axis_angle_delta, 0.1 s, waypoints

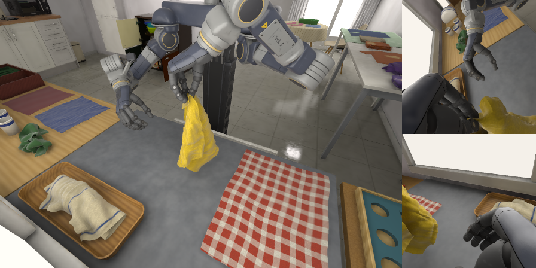R 495 -24 991, -18 68 -71, 97 25 0, 38, tips 15 20 124, 21 73 125, 4 73 125, -13 74 122, -28 76 109. L 505 157 1137, 0 0 -100, -17 99 0, 0, tips 13 -40 125, 20 -52 126, 4 -50 127, -13 -47 122, -28 -49 109. Base. Camera 880 383 1364, -69 -34 -64, -46 89 1

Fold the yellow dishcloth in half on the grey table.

right position: 0.1 -0.1 0.1; rotation: -0.86 -0.49 0.12 0.8; gripper: 3.7; thumb: 0.0 0.0 0.0; index: 0.0 0.0 0.0; middle: 0.0 -0.1 0.0; ring: 0.0 0.0 0.0; little: 0.0 0.0 0.0
left position: 0.0 0.0 -0.1; rotation: -0.08 0.06 -1.00 0.9; thumb: 0.4 -2.5 -1.0; index: 0.0 1.4 -0.6; middle: 0.1 0.9 -0.4; ring: 0.0 -0.1 0.0; little: 0.0 0.0 0.0
base: 0.0 0.0 0.0
